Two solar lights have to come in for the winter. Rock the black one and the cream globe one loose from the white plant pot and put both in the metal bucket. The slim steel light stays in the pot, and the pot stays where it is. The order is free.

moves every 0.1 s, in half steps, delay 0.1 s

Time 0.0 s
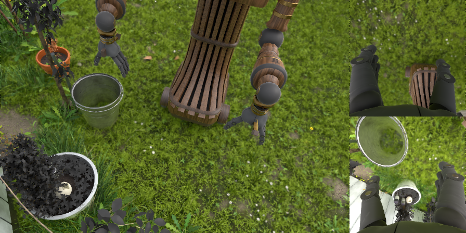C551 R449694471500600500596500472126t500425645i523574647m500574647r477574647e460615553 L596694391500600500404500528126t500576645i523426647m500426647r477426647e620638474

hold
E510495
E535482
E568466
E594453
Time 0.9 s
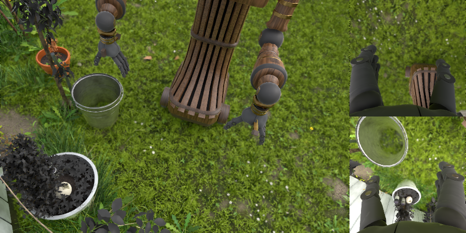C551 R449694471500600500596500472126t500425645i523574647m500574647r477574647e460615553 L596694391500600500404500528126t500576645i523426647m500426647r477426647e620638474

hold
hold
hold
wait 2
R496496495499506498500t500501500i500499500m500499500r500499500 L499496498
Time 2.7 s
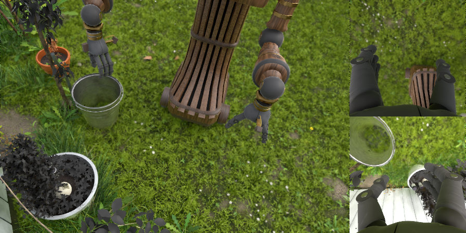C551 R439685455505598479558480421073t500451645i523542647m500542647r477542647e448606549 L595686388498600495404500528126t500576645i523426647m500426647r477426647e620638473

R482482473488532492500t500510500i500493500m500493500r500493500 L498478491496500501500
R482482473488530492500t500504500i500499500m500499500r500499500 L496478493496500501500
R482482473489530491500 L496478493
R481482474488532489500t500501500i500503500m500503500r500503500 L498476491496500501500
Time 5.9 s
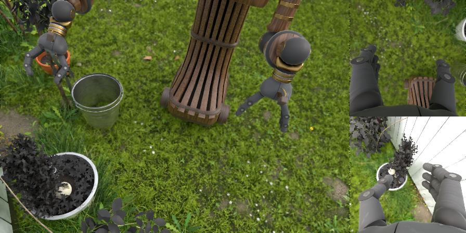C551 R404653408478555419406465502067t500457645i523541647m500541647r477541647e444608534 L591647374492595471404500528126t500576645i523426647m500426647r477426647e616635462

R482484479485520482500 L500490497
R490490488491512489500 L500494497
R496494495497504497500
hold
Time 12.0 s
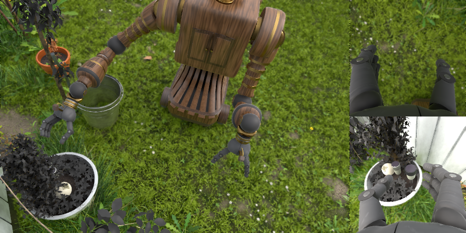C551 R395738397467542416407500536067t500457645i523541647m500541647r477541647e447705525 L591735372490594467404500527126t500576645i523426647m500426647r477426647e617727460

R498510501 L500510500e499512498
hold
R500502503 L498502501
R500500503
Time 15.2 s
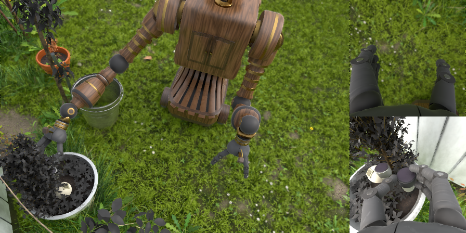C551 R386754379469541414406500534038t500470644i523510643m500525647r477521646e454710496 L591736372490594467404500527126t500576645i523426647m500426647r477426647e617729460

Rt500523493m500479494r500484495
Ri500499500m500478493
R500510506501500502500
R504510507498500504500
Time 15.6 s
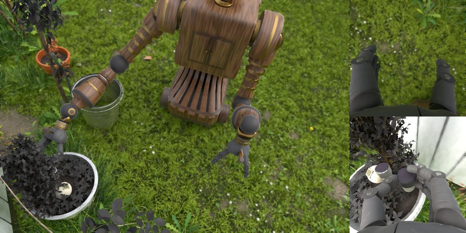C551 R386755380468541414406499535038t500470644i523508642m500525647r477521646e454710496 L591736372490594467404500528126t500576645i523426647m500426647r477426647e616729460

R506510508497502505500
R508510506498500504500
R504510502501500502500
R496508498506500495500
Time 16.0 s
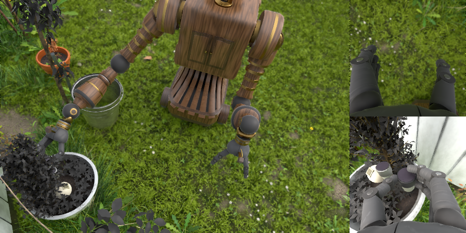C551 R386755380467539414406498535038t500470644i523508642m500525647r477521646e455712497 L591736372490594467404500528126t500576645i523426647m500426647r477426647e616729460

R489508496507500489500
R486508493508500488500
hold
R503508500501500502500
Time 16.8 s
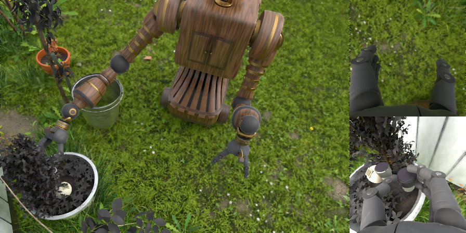C551 R387755380467539414406498535037t500470644i523508642m500525647r477521646e455712497 L591736372490594467404500527126t500576645i523426647m500426647r477426647e617729460

R493506498506500492500
R485504494510500487500
R487504498507500489500
R497504503502500499500
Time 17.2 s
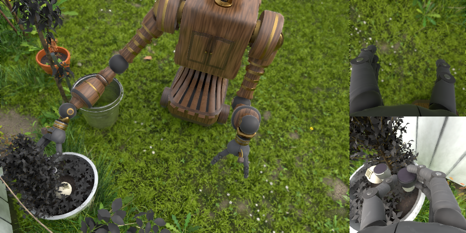C551 R384754379470544416406502535038t500470644i523508642m500525647r477521647e453709494 L591736372490594467404500528126t500576645i523426647m500426647r477426647e616729460

R508504506497500505500
R515502508495500510500
R511498507
R501494502500500500500
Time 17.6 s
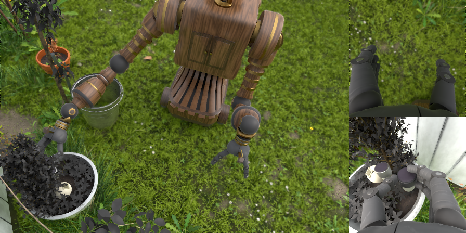C551 R387754380468541415406499535038t500470644i523508642m500525647r477521647e454711497 L591736372490594467404500527126t500576645i523426647m500426647r477426647e617729460

R495490497502500496500t500520494i500501500m500479493r500485495
R494486500t500521494m500478493
R497480503t500522493i500499500m500477492r500484494
R500474503t500520494i500500501m500479493r500485495
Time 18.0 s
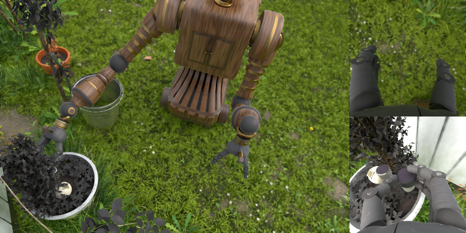C551 R386752380468542415406500535038t500470644i523508642m500525647r477521647e453710498 L591736372490594467404500528126t500576645i523426647m500426647r477426647e616729460

R498464501t500514497i500503502m500482495r500488497
R500456500
R502452499t500515497
R501450502t500516496r500489496
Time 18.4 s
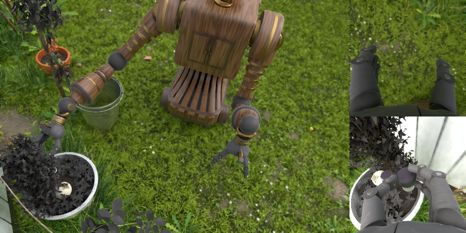C551 R386742380468542415406500535038t500469645i523511644m500524647r477520647e451709500 L591736372490594467404500528126t500576645i523426647m500426647r477426647e616729460

R503446503t500519495i500499499m500482494r500488496
R504444507t500522493i500498498m500481493r500487495
R504444520t500525492i500496498m500479493r500486495
R506448529
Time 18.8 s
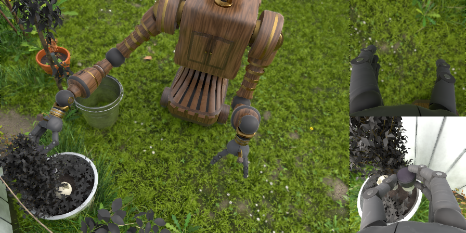C551 R386730384468542415406500535038t500469644i523508642m500524647r477520647e447707507 L591736372490594467404500528126t500576645i523426647m500426647r477426647e616729460

R509456526i500498500
R508466519
R503480510
R501492504
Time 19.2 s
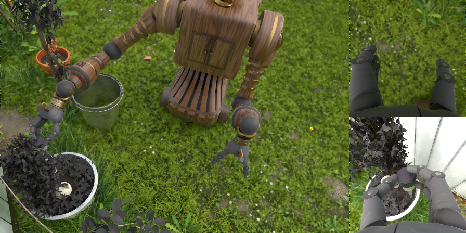C551 R387724387468542415406500535038t500469645i523507642m500524647r477521647e443703513 L591736372490594467404500527126t500576645i523426647m500426647r477426647e617729460

hold
hold
R500500503 L498498501
hold
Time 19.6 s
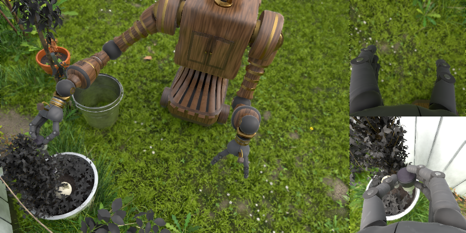C551 R387724387468542415406500535038t500469645i523507642m500524647r477521647e443703514 L591736372490594467404500528126t500576645i523426647m500426647r477426647e616729460

hold
R505492512503498503500 L500500500
R512484527508496509500 L501500502
R515486542514494514500 L500498500
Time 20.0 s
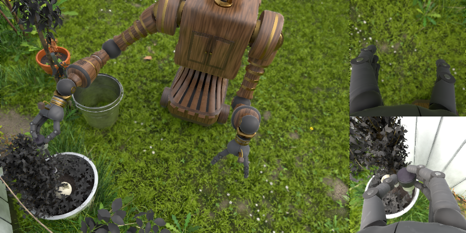C551 R389722390468543416406495533038t500469645i523507642m500524647r477521647e441702517 L591736372490594467404500527126t500576645i523426647m500426647r477426647e617729460

R517492554518492519500 L497500500
R516498557522490523500
R517504554523490525500
R514510551521492524500t500521494i500502501m500480493r500487496
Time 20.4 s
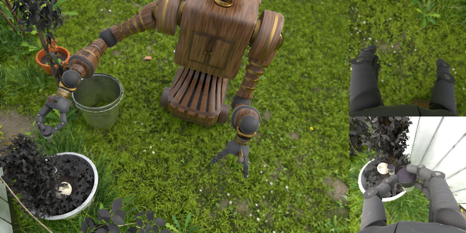C551 R392722402465551421407474525038t500469644i523507642m500524647r477521647e436692530 L591736372490594467404500528126t500576645i523426647m500426647r477426647e616729460

R512514548522490523500t500518495i500503501m500481494r500488496 L500498500
R512516545525490523500t500516496i500504501m500482494r500490497
R512516542525490523500
R512516542524490522500
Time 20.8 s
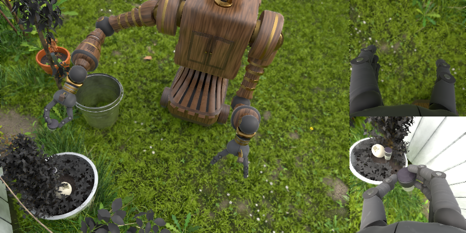C551 R395727413460558429413452510038t500469645i523511643m500524647r477521647e432683538 L591736372490594467404500528126t500576645i523426647m500426647r477426647e616729460

R512516542525490521500
R515516540525492521500 L503498500
R518518540527492519500 L502500499
R522520542528492518500 L502500499
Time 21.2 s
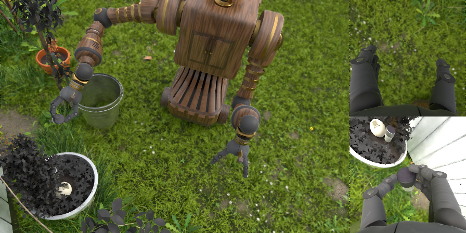C551 R398731423455565439421439493038t500469645i523511644m500524647r477521647e429675542 L591736372490594467404500528126t500576645i523426647m500426647r477426647e616729460

R525518542528492518500
R529518546530496517500
R534518552531498515500t500518495i500499500r500489496
R538516560533500514500
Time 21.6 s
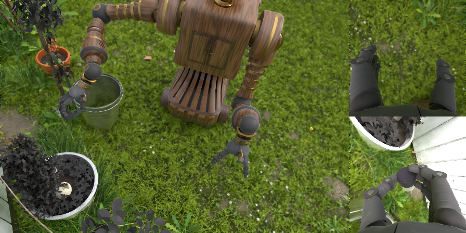C551 R404735432449570450429433478038t500469645i523511644m500524647r477521647e429671544 L591736372490594467404500527126t500576645i523426647m500426647r477426647e616729460

R540514566533504511500t500520494i500498499m500480493r500488496
R541514573531510508500t500523493i500497499m500479493r500487496
R540514579528516505500t500524492i500497499m500478492r500486495
R533514579523522499500
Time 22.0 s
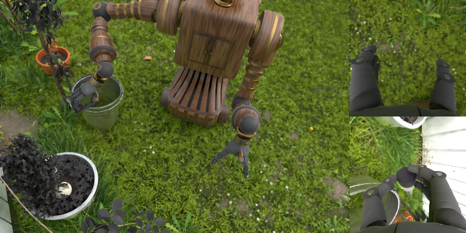C551 R413738449441576471432435467038t500469645i523509643m500524647r477520647e429671546 L591736372490594467404500528126t500576645i523426647m500426647r477426647e616729460

R526518575517528496500
R517520567512532492500
R509522558506534492500 L500498500
R502524548501534492500 L499500498
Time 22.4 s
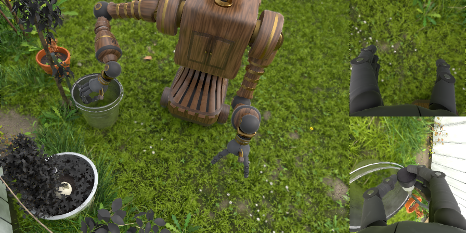C551 R417743465441581493421441480037t500469644i523508642m500524647r477520647e430672548 L591736372490594467404500527126t500576645i523426647m500426647r477426647e617729460

R498528544498534491500t500521494i500501501m500479493r500487496 L499500498
R494530536497534490500t500517496i500503501m500481494r500489497
R495534531493534488500t500516496i500504501m500482494r500490497
R495538525491532489500
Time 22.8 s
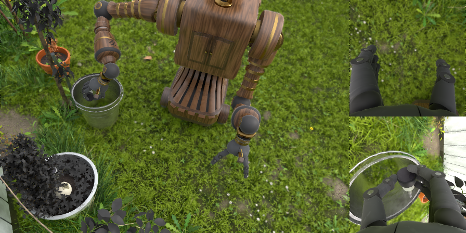C551 R416751473448585504415447504038t500469645i523510643m500524647r477520647e430670549 L591736372490594467404500528126t500576645i523426647m500426647r477426647e616729460

R494540524490530488500 L500500500
R494544521488530486500 L498498501
R493546519487528488500t500518495i500499500
R494552515486526486500t500516496
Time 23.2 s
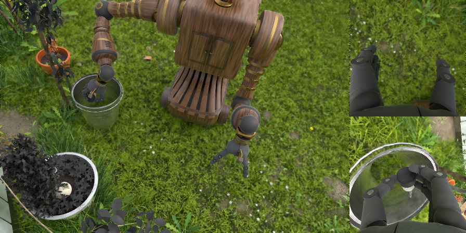C551 R415760478456590507414456526038t500469645i523511644m500524647r477520647e431672551 L590736372490594467404500528126t500576645i523426647m500426647r477426647e616729460

R495550512484526485500t500518495 L503500500
R493552511483526486500t500520494i500498499m500480493r500488496
R492554512481524487500t500523493i500497499m500479493r500487496
R493552514480522486500t500517495i500501500m500482494r500490497
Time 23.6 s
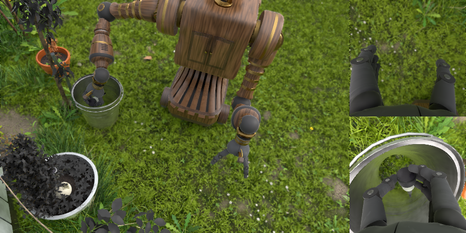C551 R414772480467594502417470547038t500469645i523509643m500524647r477520647e434675553 L591736372490594467404500527126t500576645i523426647m500426647r477426647e617729460

R493548514481520487500t500519494i500501500m500481493r500489496
R493540511484518490500t500521494i500499500m500480493r500487496
R493534511485514492500t500520494i500499500r500488496
R495528510486510493500t500518495i500501500m500482493r500490496
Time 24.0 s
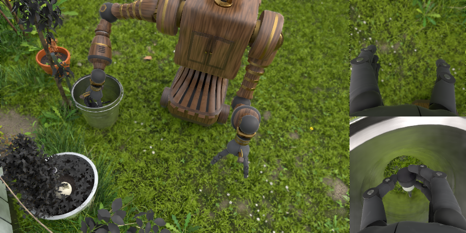C551 R413782482475597494422484561038t500469645i523509643m500524647r477520647e435676556 L591736372490594467404500528126t500576645i523426647m500426647r477426647e616729460

R494524508488510495500t500516496i500502501m500482494r500490497
R494524508488510495500
R494524508488508495500
R495522507489508496500
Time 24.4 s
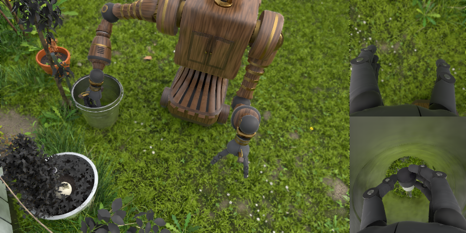C551 R411787484479597486427494568038t500469645i523511644m500524647r477520647e437678558 L591736372490594467404500528126t500576645i523426647m500426647r477426647e616729460

R495520507489508496500
R495516507492506496500
R498512504493504498500
hold
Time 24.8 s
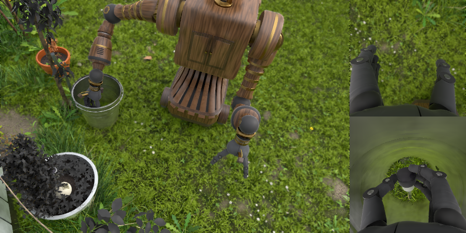C551 R410791485480596481430500571038t500469645i523511644m500524647r477520647e439680560 L591736372490594467404500528126t500576645i523426647m500426647r477426647e616729460

R500500500
L500500500
R498500501500502500500 L499500498
hold
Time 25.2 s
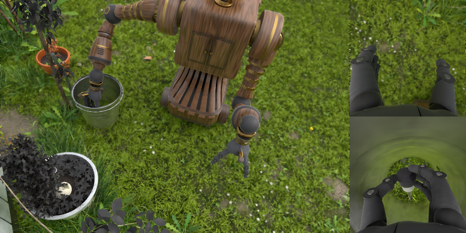C551 R410792485480596480430500572038t500469645i523511644m500524647r477520647e440680560 L591736372490594467404500528126t500576645i523426647m500426647r477426647e616729460

L499500498
Rt500513497m500487496r500493498
Rt500504499m500495499r500498499
Rt500499500i500501500m500501500r500501500
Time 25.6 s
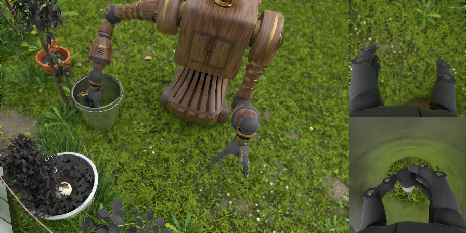C551 R410792485480596481431500572039t500468645i523511644m500525647r477521647e439680560 L591736372490594467404500528126t500576645i523426647m500426647r477426647e616729460

Rt500498500i500502500m500502500r500502500
Rt500497500i500504500m500503500r500503500
Rt500496500i500505500m500504500r500504500
R502498499t500492500i500520502m500510500r500513500
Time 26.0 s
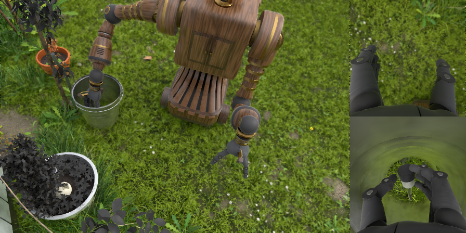C551 R410792485480596480431500572046t500465645i523515644m500528647r477525647e440680560 L591736372490594467404500528126t500576645i523426647m500426647r477426647e616729460

Rt500495500i500520502
Rt500499500i500517502m500506499
Ri500509501
hold
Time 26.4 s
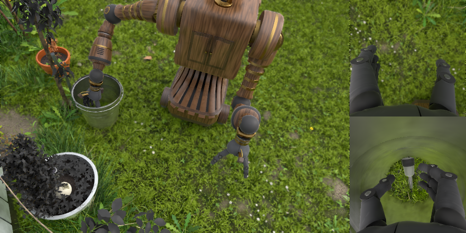C551 R410791485480596480430500572056t500462645i523533646m500535647r477535647e439680560 L591736372490594467404500528126t500576645i523426647m500426647r477426647e616729460

R506492498505498503500
R512480495512496508500i500501500
R515464493519492513500i500501500
R516450491524490516500
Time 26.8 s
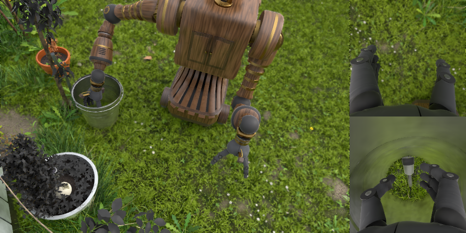C551 R413787484475596488428490569056t500462645i523535647m500536646r477535647e438679559 L591736372490594467404500528126t500576645i523426647m500426647r477426647e616729460

R516444491526486515500
R512442492526482515500
R508444494524478513500
R508446494522474510500
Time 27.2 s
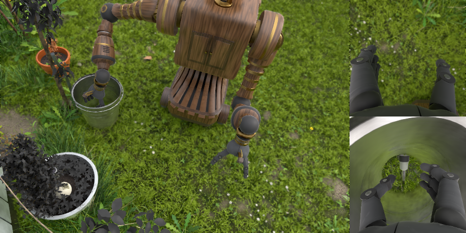C551 R415773483464593503421468553056t500462645i523535647m500536646r477535647e435676556 L590736372490594467404500528126t500576645i523426647m500426647r477426647e616729460

R505450490520472512500
R503452485518472511500
R502450477515470511500
R502450475513470512500
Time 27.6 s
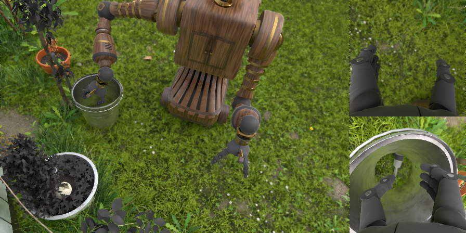C551 R416763480456590505416457532056t500462645i523535647m500536646r477535647e432672553 L591736372490594467404500527126t500576645i523426647m500426647r477426647e617729460

R505450472513470512500
R507452468512468511500
R511452464509466511500
R513452463508466509500
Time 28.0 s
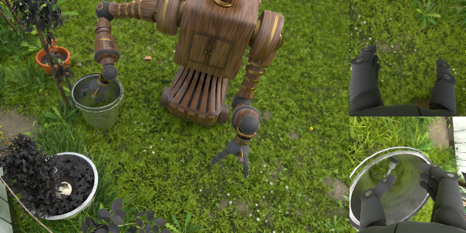C551 R418751471447585500415447503056t500462645i523535647m500536646r477535647e431673550 L591736372490594467404500528126t500576645i523426647m500426647r477426647e616729460

R513452460506468508500
R514452457506468510500
R514452454506468510500
R514456457506468510500
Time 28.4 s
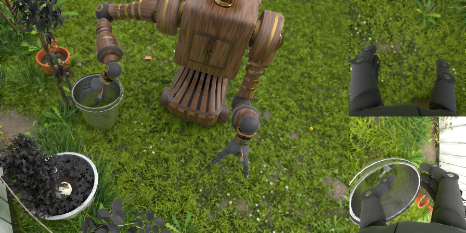C551 R420740461442581490422441480056t500462645i523535647m500536646r477535647e432676548 L591736372490594467404500528126t500576645i523426647m500426647r477426647e616729460

R510466465505474509500
R506476476502484506500
R504488489500492503500
hold
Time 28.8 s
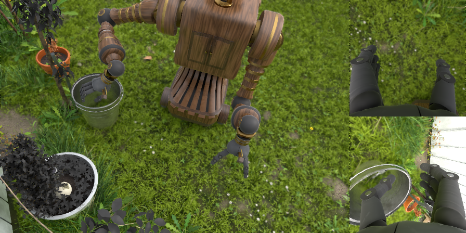C551 R422736457440579485427439470056t500462645i523535647m500536646r477535647e433680548 L591736372490594467404500528126t500576645i523426647m500426647r477426647e616729460

L500498500
hold
hold
R500500500
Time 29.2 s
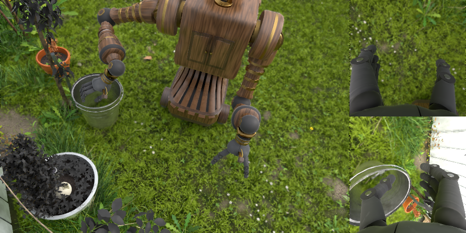C551 R422736457440579485427439470056t500462645i523535647m500536646r477535647e433679548 L591736372490594467404500527126t500576645i523426647m500426647r477426647e617729460

Rt500498501i500504501m500502501r500504501
Rt500489503i500516501m500511503r500516501
R498498501t500478504i500545496m500525503r500545496
Rt500468500i500551490m500530500r500551490
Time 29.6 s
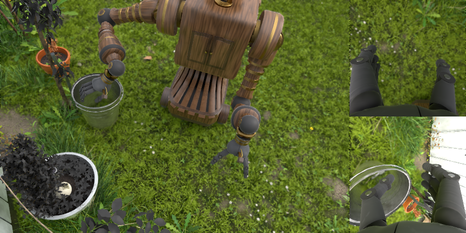C551 R421736457440579485427439471085t500449648i523563648m500552650r477563648e433679548 L591736372490594467404500528126t500576645i523426647m500426647r477426647e616729460

Rt500471497i500548483m500528497r500548483
Rt500480496i500528485r500524488
R502500499i500515490r500513491
Ri500507494r500508494
